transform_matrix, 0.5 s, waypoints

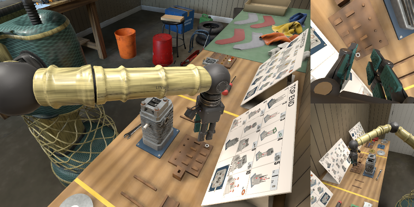R 867 -196 106, -1 0 -100, -50 87 1, 31. Base. Camera 877 -678 655, -27 70 -66, 94 33 -4
matrix: -0.868 -0.496 -0.013 0.867 -0.496 0.868 0.002 -0.196 0.010 0.008 -1.000 0.106; gripper: 0.031
base: 0.000 0.000 0.000

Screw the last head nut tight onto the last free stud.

matrix: -0.695 -0.719 0.000 0.890 -0.719 0.695 -0.001 -0.188 0.001 0.000 -1.000 0.068
base: 0.000 0.000 0.001
